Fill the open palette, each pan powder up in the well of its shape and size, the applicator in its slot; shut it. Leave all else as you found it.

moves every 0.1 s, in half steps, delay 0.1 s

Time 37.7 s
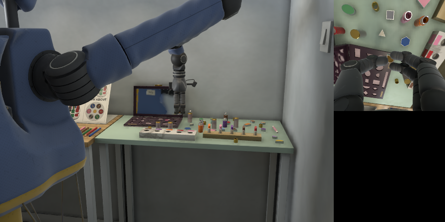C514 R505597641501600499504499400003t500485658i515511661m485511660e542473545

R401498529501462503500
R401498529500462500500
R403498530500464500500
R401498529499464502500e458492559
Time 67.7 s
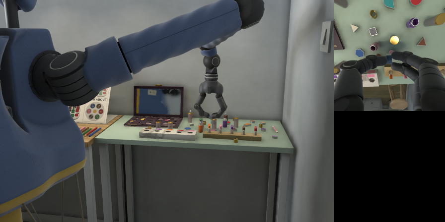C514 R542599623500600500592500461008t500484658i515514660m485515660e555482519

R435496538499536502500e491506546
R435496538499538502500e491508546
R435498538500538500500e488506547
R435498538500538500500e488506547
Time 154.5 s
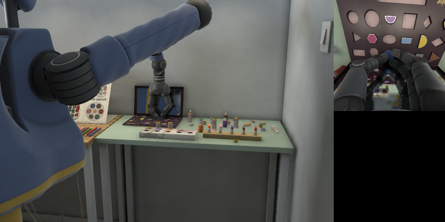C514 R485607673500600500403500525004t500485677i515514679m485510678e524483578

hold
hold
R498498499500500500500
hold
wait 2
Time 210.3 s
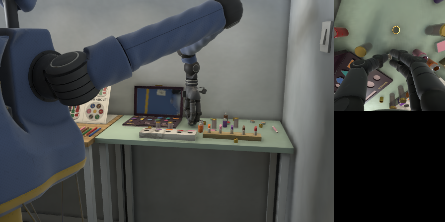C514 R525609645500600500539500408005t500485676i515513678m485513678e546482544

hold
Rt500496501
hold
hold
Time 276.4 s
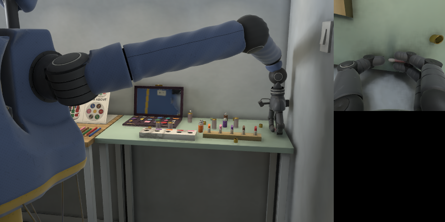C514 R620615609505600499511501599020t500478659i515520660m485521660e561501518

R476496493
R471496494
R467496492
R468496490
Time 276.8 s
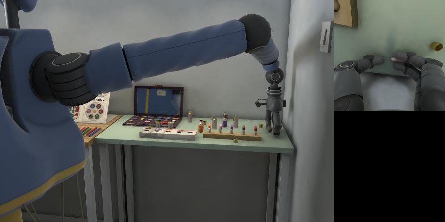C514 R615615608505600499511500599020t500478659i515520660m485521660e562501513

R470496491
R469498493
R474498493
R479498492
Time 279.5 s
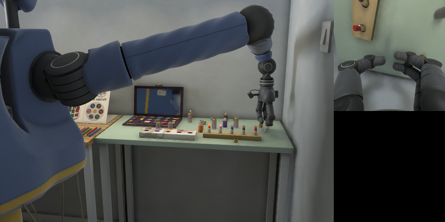C514 R608603607504600500489501599015t500481658i515519659m485519660e560494510

R508496526499430502500t500501501i500499501m500499501e490490548
R508496526499428502500t500501500i500499500m500499500e487488548
R507492527500428500500t500499501i500501501m500501501e489492549
R508494526500430500500t500500501i500499500m500499500e488496547
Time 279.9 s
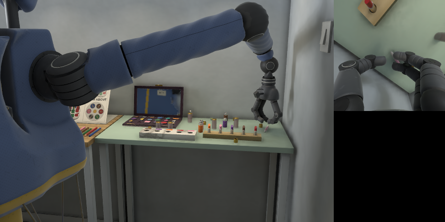C514 R610603613501600500440501580012t500482658i515517660m485517660e558491519

R507496523500436500500t500499500e488494544
R506496518500446500500t500501500e494508536
R503494514500462500500e499518525
R501498505500478500500e501520517
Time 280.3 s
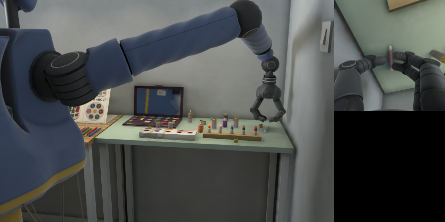C514 R611603618500600500411501546012t500482659i515517660m485516660e556490525

R498496503500488500500
hold
Rt500499500
hold
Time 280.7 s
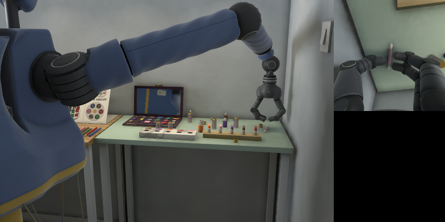C514 R612603619500600500408500539011t500482659i515517660m485516660e556491526

R497498501
R498504508500504500500
R496510514502508501500
R496522511
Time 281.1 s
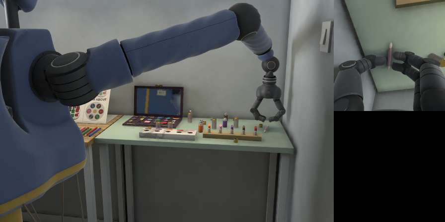C514 R611605621500600500409500542012t500481659i515517660m485516660e556492527

R496532502
R498534499
R498530499
R496522500
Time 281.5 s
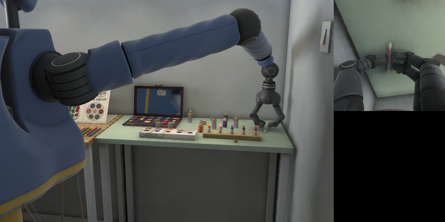C514 R612613621500600500409500542012t500481659i515517660m485516660e557497528

R496510500
R497502498
hold
hold
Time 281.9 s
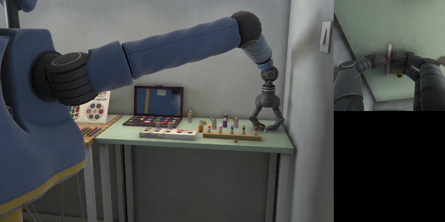C514 R611615621500600500409499542012t500481659i515517660m485516660e557498528

hold
Rt500505500i500495500m500495500
hold
Rt500505500m500495500
R497496501t500504500i500495500m500495500
Rt500504500i500495500m500495500
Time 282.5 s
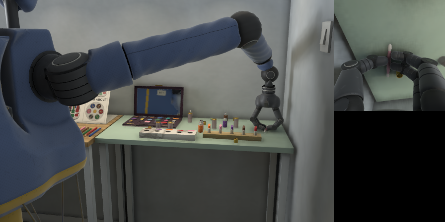C514 R611615621500600500409499542003t500486659i515512660m485512660e557498528

Rt500500499i500501500m500499499
Rt500501498i500499499m500499499
Rt500503497i500498498m500498498
hold
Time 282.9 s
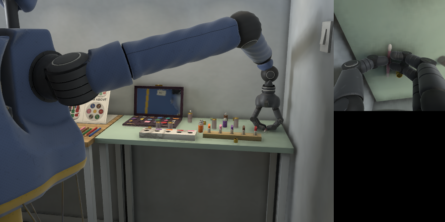C514 R611615621500600500409499542003t500486659i515511660m485511660e557498528

Rt500504498m500497499
Rm500497498
hold
hold
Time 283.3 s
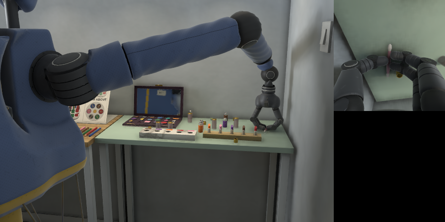C514 R611615621500600500409499542002t500486659i515511660m485511660e557498528

R497484498
R493468500498498499500
R477444503498494499500
R459426506500486500500
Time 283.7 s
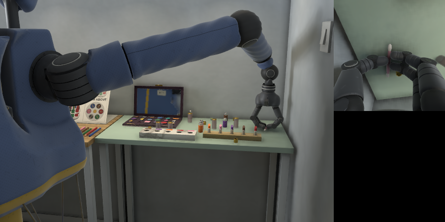C514 R610611621500600500409500541002t500486659i515511660m485511660e557494527

R437432508500478500500e490460489
R418450511500472500500e490462489
R407472514500466500500
R403488514499464502500
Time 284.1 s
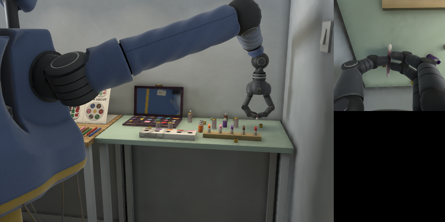C514 R596598624501600501403501524002t500486659i515511660m485511660e555485522

R403498514499464502500
R404498517499464502500e492486509
R401498517499464502500
R401496517499466502500
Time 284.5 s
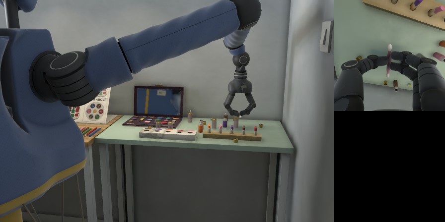C514 R575598627501600500400501496002t500486659i515511660m485511660e554481522

R399496516499464502500
R400498515499464502500e490488520
R402498516499464502500e489488522
R404496517501466503500e488490523
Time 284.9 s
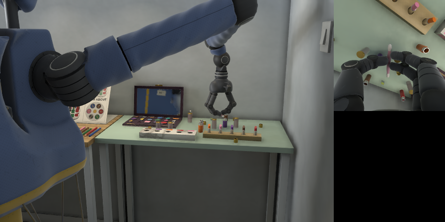C514 R554598630501600499405501470002t500486659i515511660m485511660e551478526

R402498516501466503500e486488527
R403498514500464500500e486490531
R402496516500464500500e486492536
R401496517499464502500e483492536
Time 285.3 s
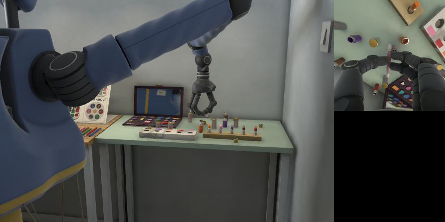C514 R532598633501600499417501445002t500486659i515511660m485511660e547474532

R402498516499464502500e481490540
R402498516499464502500e480490541
R402496516501466503500e477490542
R404498517501466503500
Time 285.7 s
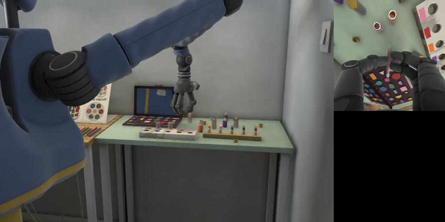C514 R511598637501600499435500424002t500486659i515511660m485511660e542470541

R404496517500464500500
R405500515500464500500
R405510515499466502500e471496552
R410522514499468502500e470502554
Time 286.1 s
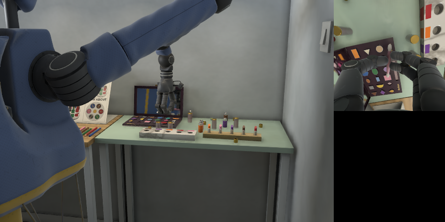C514 R490598640501600499457500410002t500486659i515511660m485511660e535468553

R425536513499472502500e478516552
R444544508501480503500e486524543
R467536504502488501500e495524527
R484524500
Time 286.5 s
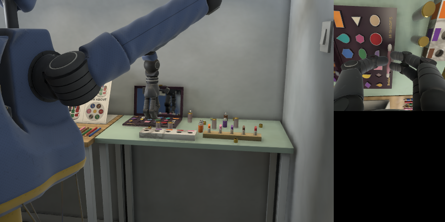C514 R475607642500600498475499403002t500486659i515511660m485511660e530471562

R494508499
R497500501
R497498501500500500500
hold
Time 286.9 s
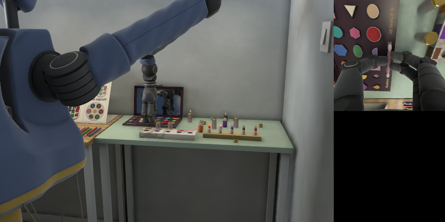C514 R474609642500600499476499403002t500486659i515511660m485511660e530472563

hold
hold
R500498500
hold
hold
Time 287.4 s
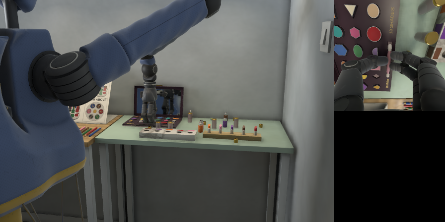C514 R475609643500600499476499403002t500486659i515511660m485511660e530472563

R498498499
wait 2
R498504499
R499510497
R499510497
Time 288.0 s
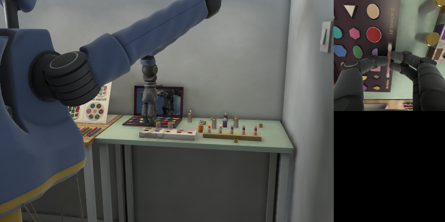C514 R475611642500600499476499403002t500486659i515511660m485511660e531473563

R498506499
R498504499
R498502499
R498500499
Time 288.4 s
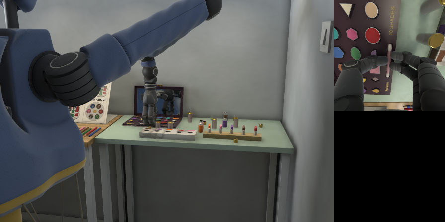C514 R475613642500600499476499403002t500486659i515511660m485511660e531474564

hold
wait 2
Rt500502499i500499500m500498499
Rt500500501i500499500m500499500
Rt500498500i500502500m500502500
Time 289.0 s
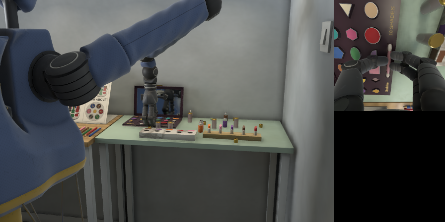C514 R475613642500600499476499403002t500486659i515511660m485511660e531474564

Rt500497500i500503500m500503500
Rt500495500i500505500m500505500
hold
Rt500496500
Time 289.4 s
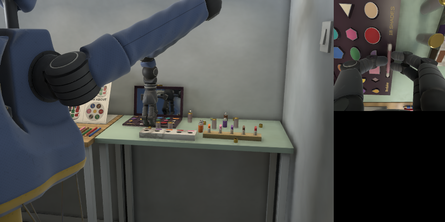C514 R475613642500600499476499403008t500483659i515514660m485514660e531474564

Rt500497500
hold
Rt500498501
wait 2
R499484502500502500500t500497501i500502500m500502500
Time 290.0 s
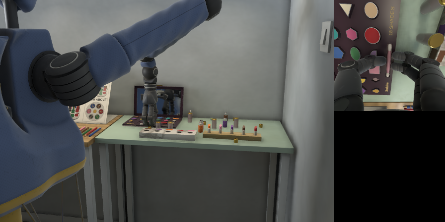C514 R475612642500600499476499403013t500481658i515516660m485516660e531474564

R507466504500504500500
R525444508501510498500t500500501
R547432515501518498500t500502500e505470468
R575448522501528498500e511484470
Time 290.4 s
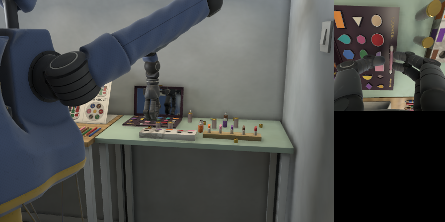C514 R481602644501600500468500405016t500479659i515518660m485518660e532469558

R597472528501536498500e519506476
R610490534501542498500e520518482
R617494535501544498500e518522490
R615496534502544497500e518526494
